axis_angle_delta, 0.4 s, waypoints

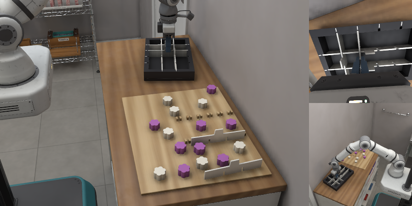R 638 237 52, 0 0 -100, -20 -98 0, 3. Base. Camera 325 -1080 723, 15 80 -57, 98 -19 -1

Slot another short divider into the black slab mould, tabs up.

position: 0.0 0.0 0.0; rotation: 0.66 -0.19 0.72 0.2; gripper: 2.2
base: 0.0 0.0 0.0
